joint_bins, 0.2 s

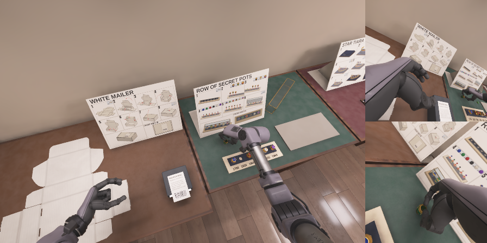R joints 9 19 78 42 -58 -41, 504 -359 26, 0 0 -100, 87 50 0, 3, tips 15 32 109, 22 56 110, 5 44 67, -12 42 59, -28 39 53. L joints -26 23 135 51 -52 52, 369 170 237, 8 -90 -43, -95 -20 23, 48, tips 15 -16 124, 23 -78 126, 5 -78 125, -11 -40 66, -27 -37 59. Torso joints 581. Base. Head -17 60. Camera 223 -20 877, 47 -15 -87, -30 -96 0

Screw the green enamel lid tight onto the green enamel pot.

128 128 128 128 128 128 35 128 124 128 129 133 128 128 128 131 128 127 131 128 128 130 128 128 128 128 128 128 127 128 128 128 128 128 128 128 128 128 128 128 128 128 128 128 128 128 128 128 128 128
